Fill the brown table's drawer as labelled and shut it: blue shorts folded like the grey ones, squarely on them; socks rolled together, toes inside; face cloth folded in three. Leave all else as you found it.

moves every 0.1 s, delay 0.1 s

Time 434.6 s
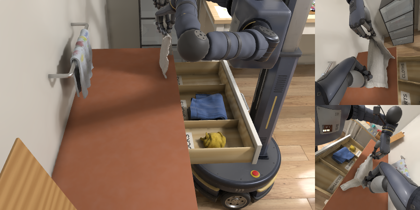C539 R511633594500600500504500400000t513546623i522547624m501553628r487547622l473549609e542631671 L514640550500600499564500424000t513451622i522452625m502448626r487453622l472451610e529606452

hold
hold
hold
hold
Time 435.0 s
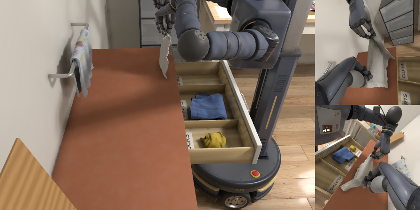C539 R511633594500600500504500400000t513546623i522547624m501553628r487547622l473549609e542631671 L514640550500600499564500424000t513451622i522452625m502448626r487453622l472451610e529606452

hold
hold
hold
hold
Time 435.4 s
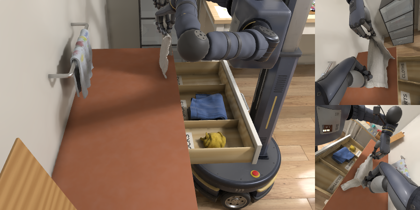C539 R511633594500600500504500400000t513546623i522547624m501553628r487547622l473549609e542631671 L514640550500600499564500424000t513451622i522452625m502448626r487453622l472451610e529606452

hold
hold
hold
hold
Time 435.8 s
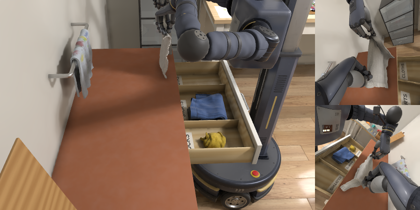C539 R511633594500600500504500400000t513546623i522547624m501553628r487547622l473549609e542631671 L514640550500600499564500424000t513451622i522452625m502448626r487453622l472451610e529606452

hold
hold
hold
hold
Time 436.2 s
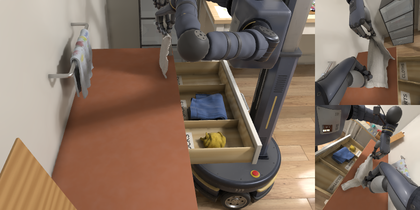C539 R511633594500600500504500400000t513546623i522547624m501553628r487547622l473549609e542631671 L514640550500600499564500424000t513451622i522452625m502448626r487453622l472451610e529606452

hold
hold
hold
R500500500 L499500500
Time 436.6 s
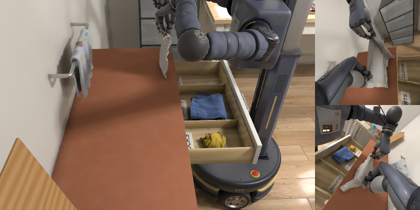C539 R511633594500600500504500400000t513546623i522547624m501553628r487547622l473549609e542631671 L514640550500600499564500424000t513451622i522452625m502448626r487453622l472451610e529606452

R497501500500498500500 L497501499
R494503500500496500500 L494502499
R489507500500493500500 L489504499
R484510500500490500500 L485506499501501500500e500505498
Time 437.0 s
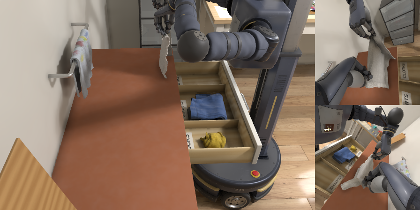C539 R508634594500600500510500401000t513546623i522547624m501553628r487547622l473549609e540632669 L511641550500600499564500424000t513451622i522452625m502448626r487453622l472451610e528607452

R482512500500488500500 L483508500e500504498
R482512500501488500500 L483508499500502500500e498507500
R482512500501488500500 L484509499e497510500
R483513500500488500500 L483509499500501500500e498508500
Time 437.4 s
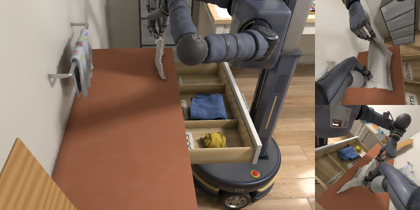C539 R500639594500600500528500404000t513546623i522547624m501553628r487547622l473549609e535634663 L504645550500600500562500422000t513451622i522452625m502448626r487453622l472451610e528610451

R483514500500492500500 L483510500501501500500
R483514500 L484510500501501500500
R483514500500499501500 L485511500500501500500
R484514500500499501500 L485511500
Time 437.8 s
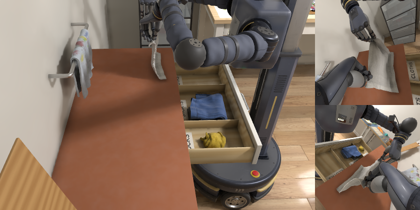C539 R493645594500600500535500406000t513546623i522547624m501553628r487547622l473549609e532636660 L497649549500600500561500421000t513451622i522452625m502448626r487453622l472451610e527613451

R484515500e497503495 L484512499500501500500
R484515500500499500500e497502495 L484513499500502500500
R484516501500498500500 L485514500
R485516501 L486515500500501501500
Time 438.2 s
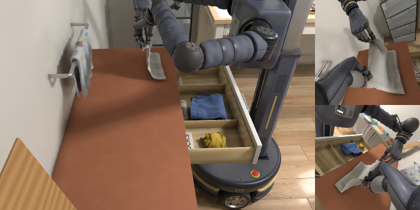C539 R486652594500600500537500407000t513546623i522547624m501553628r487547622l473549609e530638657 L490654549501600500560500420000t513451622i522452625m502448626r487453622l472451610e526616452

R485516500500499500500 L486515500500501501500
R485516500500499501500 L486515500500501500500
R486517500 L485516500500501500500
R486518500500499500500 L486517500500501500500
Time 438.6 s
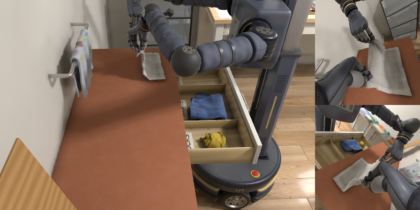C539 R480659594500600500539500408000t513546623i522547624m501553628r487547622l473549609e528640653 L484661549500600500558500419000t513451622i522452625m502448626r487453622l472451610e524620454

R487517500501498500500 L487516500500501500500
R488516500 L488516500500501500500
R491512501 L492512500
R495507500 L495508500500501500500
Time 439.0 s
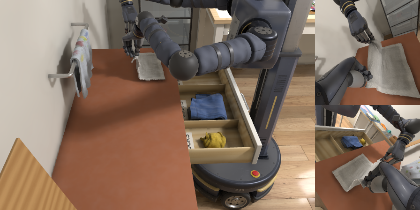C539 R474667594500600501540501408000t513546623i522547624m501553628r487547622l473549609e526642649 L478669549500600500557500418000t513451622i522452625m502448626r487453622l472451610e523625455

R498503500
hold
hold
R500499501499499500500
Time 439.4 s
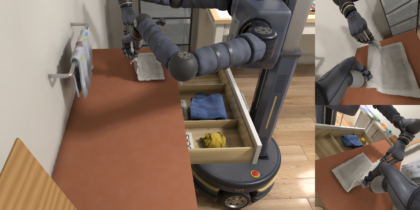C539 R473668594500600501540501409000t513546623i522547624m501553628r487547622l473549609e526642649 L477669549500600500556500417000t513451622i522452625m502448626r487453622l472451610e523626456

hold
R500500500500500500500
hold
L500500499
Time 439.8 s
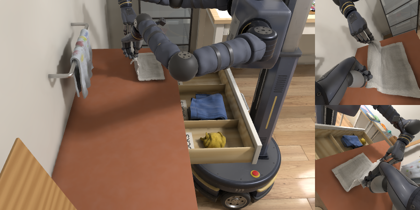C539 R473668594500600500541500409000t513546623i522547624m501553628r487547622l473549609e526642649 L477669549500600500556500417000t513451622i522452625m502448626r487453622l472451610e523626456

hold
hold
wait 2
R498502500500501500500 L498502500
R496504500500502500500 L496504500500501500500
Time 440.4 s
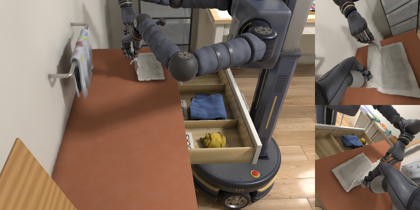C539 R473668594500600500540500409000t513546623i522547624m501553628r487547622l473549609e526642648 L477670549500600500556500417000t513451622i522452625m502448626r487453622l472451610e523626456

R493508499500504500500 L492508500500502500500e499501502
R489511498500505500500 L489511499500502500500
R487514499500506500500 L487513499500502500500
R487514499500506500500 L487513499500503500500
